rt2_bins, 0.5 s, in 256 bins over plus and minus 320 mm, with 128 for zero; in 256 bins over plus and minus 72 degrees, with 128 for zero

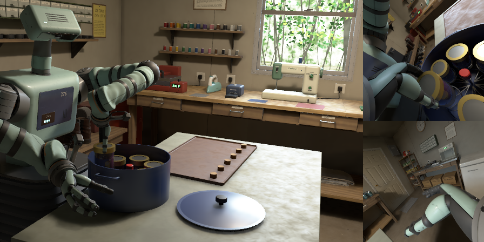R 556 -425 207, 92 18 -34, 19 -98 0, 81, tips 13 -10 103, 20 86 105, 5 88 105. L 304 -9 181, 0 1 -100, 58 -82 -1, 66, tips 11 -1 106, 20 -80 107, 5 -79 105. Base. Camera 979 -1097 571, -34 91 -23, 93 35 5

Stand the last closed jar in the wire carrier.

0 128 128 128 128 128 128 0 128 128 128 128 128 128 128 128 128 128 128 118 128 128 128 92 129 128 128 128 128 128 128 128 128 128 128 128
